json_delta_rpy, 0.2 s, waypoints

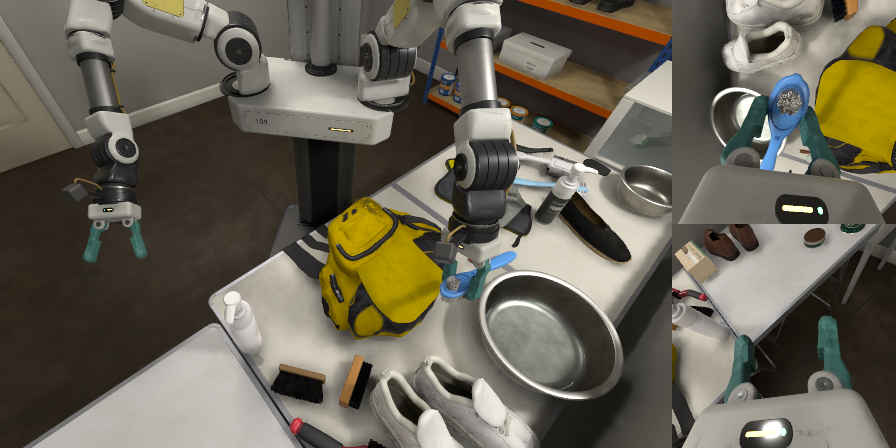R 568 -273 177, 82 22 -53, 26 -97 0, 72. L 563 334 227, 35 8 -93, -71 -63 -32, 32. Camera 879 167 703, -65 -8 -76, -14 99 2

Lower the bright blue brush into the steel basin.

{"right": {"position": {"x": 0.1, "y": -0.2, "z": -0.1}, "rotation": {"roll": 0.0, "pitch": 0.1, "yaw": 0.0}, "grip": 1.00}, "left": {"position": {"x": 0.0, "y": 53.9, "z": -10.0}, "rotation": {"roll": 0.9, "pitch": -1.0, "yaw": 0.0}, "grip": 0.31}}
